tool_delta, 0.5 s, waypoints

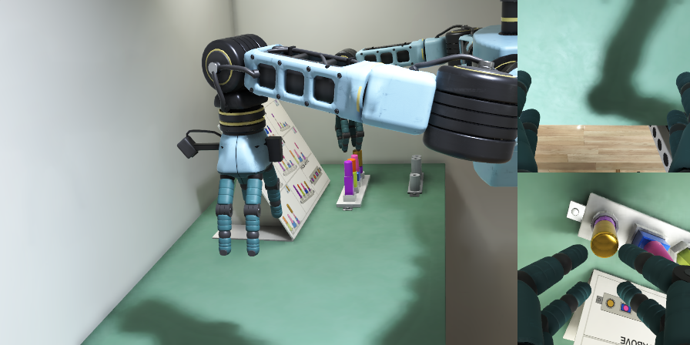R 207 475 1793, 0 100 0, 11 0 -99, 24, tips 18 -20 131, 19 20 131, -19 19 131, -19 -19 131. L -36 333 867, 0 100 0, 25 0 97, 112, tips 19 66 131, 19 -66 131, -19 -66 131, -19 66 131. Base. Camera 582, -2 29 96, 100 8 0

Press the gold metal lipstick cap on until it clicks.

R500500505500500500484t500508500i500491500m500491500r500509500 L500500500 B500500500
